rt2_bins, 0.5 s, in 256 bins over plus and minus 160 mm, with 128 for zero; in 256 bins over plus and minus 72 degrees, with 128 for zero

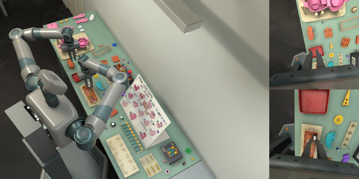R 418 221 849, -4 -13 -99, 97 -26 0, 22. L 441 435 967, 0 0 -100, 96 -27 0, 15. Base. Camera -164 -797 2421, 42 40 -81, 72 -69 4

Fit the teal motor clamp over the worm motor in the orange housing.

0 127 106 174 128 127 122 212 132 118 136 128 128 128 224 128 128 128
